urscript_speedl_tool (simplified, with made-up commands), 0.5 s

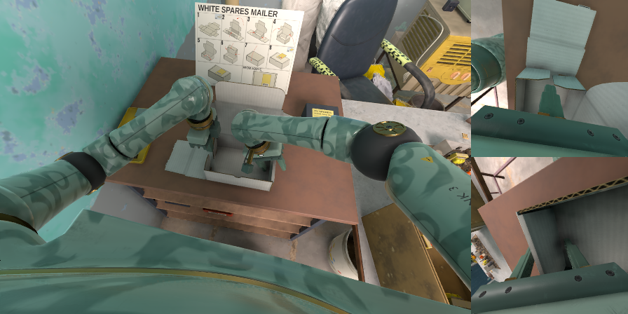R 126 575 305, 46 88 -11, -86 47 19, 56. L -81 513 341, 7 100 -1, 22 -1 97, 0. Base. Head 13 59. Camera 612, 0 86 51, 100 0 0

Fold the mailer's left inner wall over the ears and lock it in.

right: speedl(in_tool([-0.005, -0.038, -0.087, -0.65, -0.01, -0.02]), a=5)
right: rq_move(124)
left: speedl(in_tool([0.152, -0.007, -0.008, 0.01, 0.02, -1.27]), a=5)
left: rq_move(255)
set_base([0.000, 0.000, -0.002])
set_head([0.00, 0.00])
